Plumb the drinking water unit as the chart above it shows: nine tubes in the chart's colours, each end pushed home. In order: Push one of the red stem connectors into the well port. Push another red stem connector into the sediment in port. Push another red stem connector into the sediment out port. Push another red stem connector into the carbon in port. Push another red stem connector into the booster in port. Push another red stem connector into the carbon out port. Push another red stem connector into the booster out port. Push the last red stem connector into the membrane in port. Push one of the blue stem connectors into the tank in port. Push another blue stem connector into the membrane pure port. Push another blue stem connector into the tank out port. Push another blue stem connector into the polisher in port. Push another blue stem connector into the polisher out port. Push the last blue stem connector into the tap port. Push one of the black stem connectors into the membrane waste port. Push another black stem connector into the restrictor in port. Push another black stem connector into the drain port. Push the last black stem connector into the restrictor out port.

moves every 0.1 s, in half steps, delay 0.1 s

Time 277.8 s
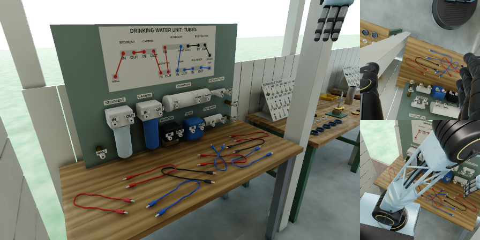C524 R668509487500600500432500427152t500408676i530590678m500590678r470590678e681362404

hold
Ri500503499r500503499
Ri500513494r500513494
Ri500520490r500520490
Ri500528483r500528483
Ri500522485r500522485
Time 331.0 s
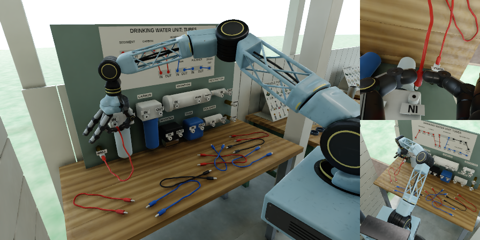C524 R435601454493599510421500439008t500483657i530620661m500514658r470626655e553511454

R492498525502494504500e504512509
R490498529502494504500
R490500520
R491500515
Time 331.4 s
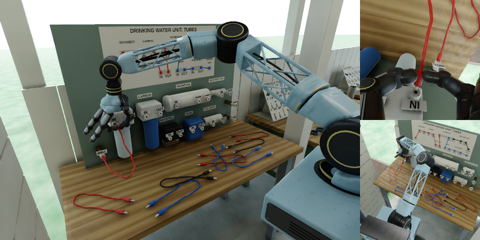C524 R433600458491599511423500436008t500483657i530620661m500514658r470626655e554512455

R493500512
R495500509
R500500504
hold
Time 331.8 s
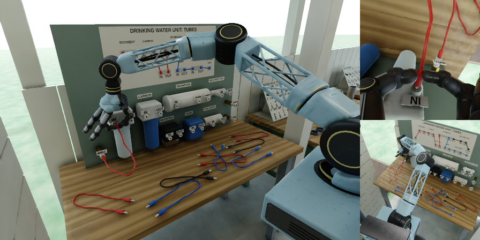C524 R432600461490599511423500436008t500483657i530620661m500514658r470626655e553514455

hold
hold
R498498508
R494498513
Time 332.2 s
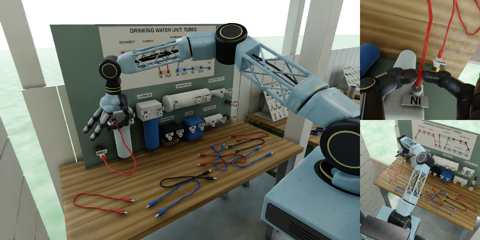C524 R432601461490599511423500436008t500483657i530620661m500514658r470626655e553513455

R492500516
R492502516
R491500518
R490500520
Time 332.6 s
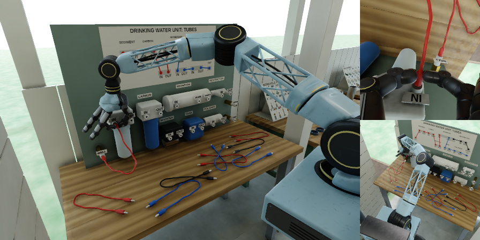C524 R431600462490599511423500436008t500483657i530620661m500514658r470626655e552514455

hold
R495500511
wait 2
R500502504
R503502499
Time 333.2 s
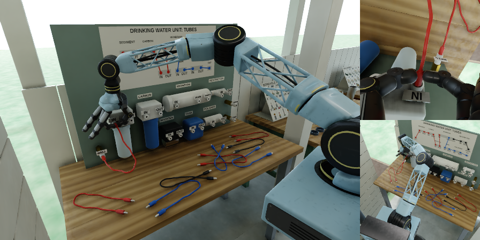C524 R430600463490599511423500436008t500483657i530620661m500514658r470626655e551515455

R503502499
R503500499
R501500498
hold
hold
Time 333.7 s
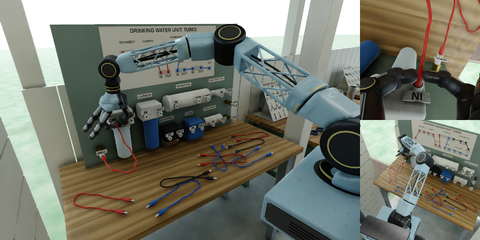C524 R430600463490599511423500436008t500483657i530620661m500514658r470626655e551514455

Rt500508496i500503497m500487494
Rt500500499i500501500m500499500
Rt500499500m500499500
Ri500501499m500500499
Rt500499499i500499501m500500499
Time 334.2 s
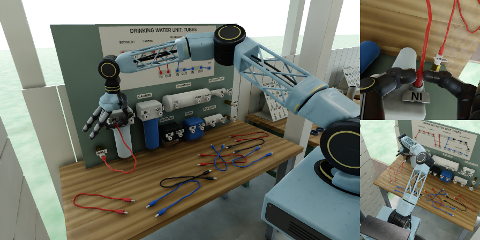C524 R430600463490599511423500436010t500482657i530620661m500516659r470626655e551514454

Ri500497502m500501499
Rt500495500i500499501m500504500
Rt500492501i500503497m500508501r500499501
Ri500506495
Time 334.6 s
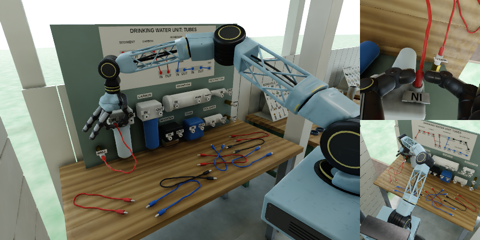C524 R430600463490599511423500436014t500480657i530618663m500517658r470626655e551514454

Rt500496501m500504501
Rr500499501
R501500503i500501499
Rt500501500
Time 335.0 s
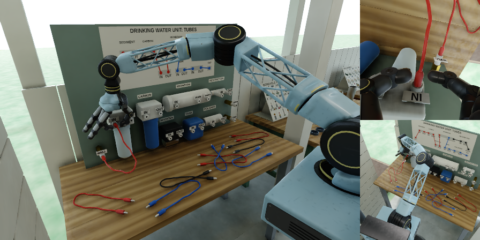C524 R430600463490599511423500436027t500474658i530624658m500524660r470625657e551514454

R502500501
hold
hold
hold
R511482481500502500500e509488501
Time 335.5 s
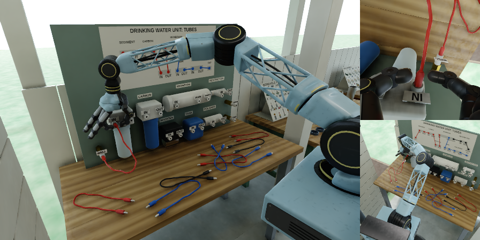C524 R431600463490599511423500436026t500475658i530624657m500524660r470625657e552514455

R520468459500506500500
R529470433500522500500
R529490417498542499500
R522514413498558499500e487464467
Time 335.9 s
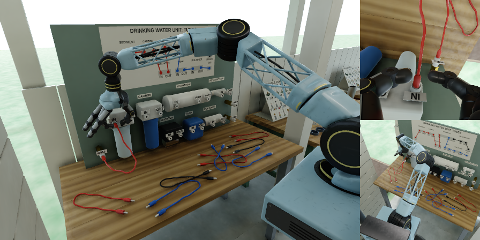C524 R435596454491599512417499444026t500475658i530624657m500524660r470625657e554506451

R516526419498566499500e477476465
R513540421498568499500e468484464
R508544421498568499500e464488462
R507546420500568500500e462494463
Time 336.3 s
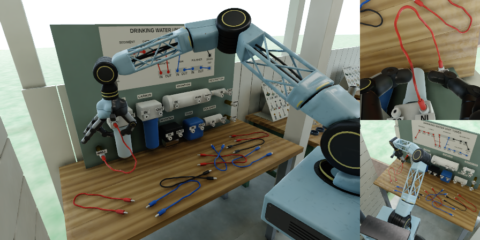C524 R438602437498599514401499487026t500475658i530624657m500524660r470625657e549502444

R506548420499570502500
R505550419501570503500
R505552419500570504500
R505556419501568503500e460504462
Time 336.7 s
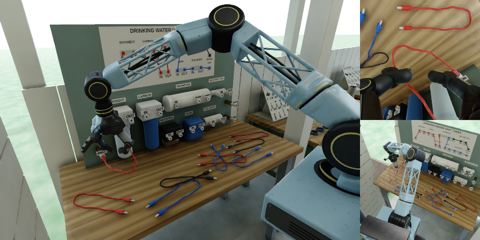C524 R440612421504599514407498536026t500475658i530624657m500524660r470625657e541500435

R507560423501568503500e458512465
R509564424499568502500e458514465
R509566424499570502500e461514465
R512568426497570501500e461518467
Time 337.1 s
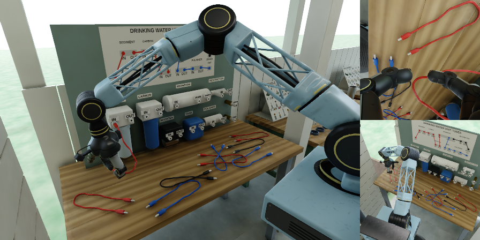C524 R441625405508599512435497576026t500475658i530624657m500524660r470625657e532503427

R515572429497568501500e465520472
R517572438496566502500e470520477
R517570449496564502500e475520483
R515560483496556502500e487520499
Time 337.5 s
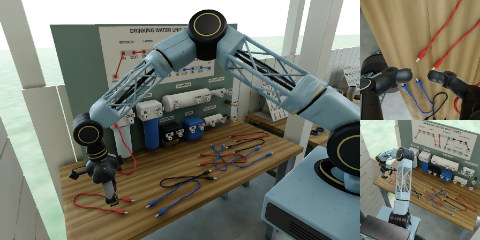C524 R444638392512599506472497596026t500475658i530624657m500524660r470625657e526506423

R509548517496544502500
R504526544496526502500
R500510549
R499500532
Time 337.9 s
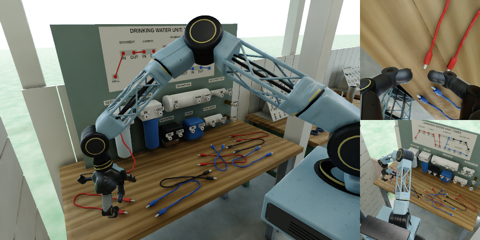C524 R446648393512599500504499600026t500475658i530624657m500524660r470625657e525509424

hold
hold
R501498503
hold
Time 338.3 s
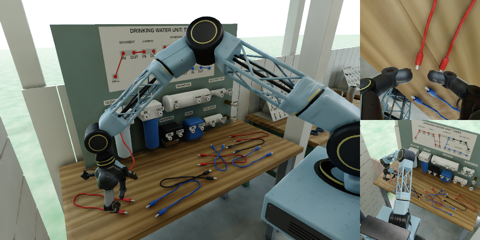C524 R446648397512599500504500600026t500475658i530624657m500524660r470625657e526510426

R498512503
R490532501500502500500
R487548502500504500500
R489550503e480538502
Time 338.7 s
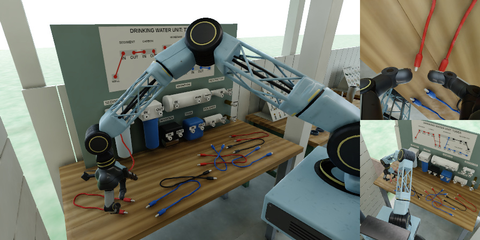C524 R445650398511599500505500600026t500475658i530624657m500524660r470625657e525512426

R496544502500502500500e484534504
R498536499e487526502
R499526497
R499514497
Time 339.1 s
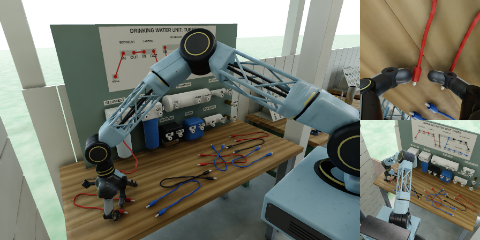C524 R444660398512599499507500600026t500475658i530624657m500524660r470625657e521518426

Rm500500501
hold
Rt500499501
Rt500500501
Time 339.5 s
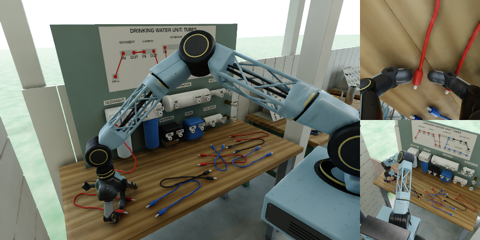C524 R444661398511599500507500600025t500475657i530625657m500523659r470625657e521519426

Rt500503501m500497501
Rt500504501m500496501
R502504501m500496501
Rt500503501m500496501
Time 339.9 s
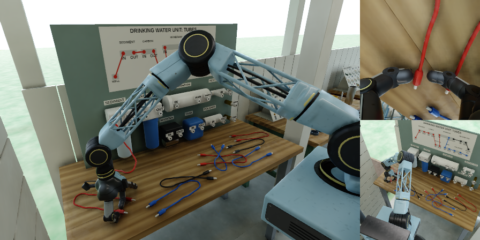C524 R443661398511599500507500600021t500477657i530625657m500521659r470625657e521519426

Rt500503501m500496501
Rm500496500
R503504502t500503500m500495500
Rt500500499m500498499
